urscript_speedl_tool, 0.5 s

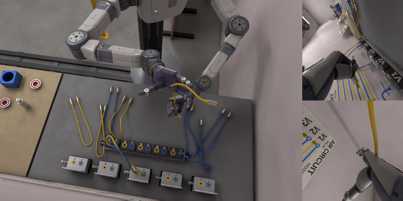R 34 652 273, -30 -44 -85, 95 -15 -26, 96, tips 15 -36 107, 21 129 108, 4 130 109, -13 130 105, -30 124 85. L 91 1022 330, -23 21 -95, 97 -3 -24, 0, tips 35 -67 101, 22 -42 63, 5 -40 64, -10 -38 58, -22 -38 54. Base. Camera 1184, -1 92 38, 100 1 0

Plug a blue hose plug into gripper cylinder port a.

speedl(in_tool([-0.016, 0.001, 0.009, 0.00, 0.00, 0.00]), a=5) # right
rq_move(0) # right
set_thumb([0.000, 0.000, 0.000]) # right
set_index([0.000, 0.000, 0.000]) # right
set_middle([0.000, 0.000, 0.000]) # right
set_ring([0.000, 0.000, 0.000]) # right
set_little([0.000, 0.000, 0.000]) # right
speedl(in_tool([0.000, 0.000, 0.000, 0.00, 0.00, 0.00]), a=5) # left
rq_move(255) # left
set_thumb([0.000, 0.002, 0.002]) # left
set_index([-0.002, 0.000, 0.000]) # left
set_middle([0.000, 0.000, 0.000]) # left
set_ring([0.000, 0.000, 0.000]) # left
set_little([0.000, 0.000, 0.000]) # left
set_base([0.000, 0.000, 0.000])
